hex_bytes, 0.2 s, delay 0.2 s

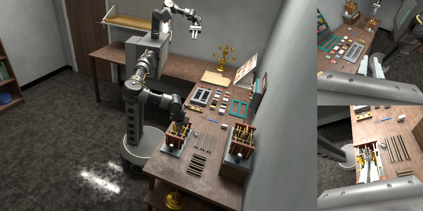R 199 851 1001, 25 78 57, 91 0 -40, 5. L 370 575 1917, -14 60 -78, -98 3 20, 15. Base. Camera 1063, 3 58 81, 100 -6 0

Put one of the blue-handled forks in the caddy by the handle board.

7027FE8F2808802800FFF800800800800800800DDB800800800
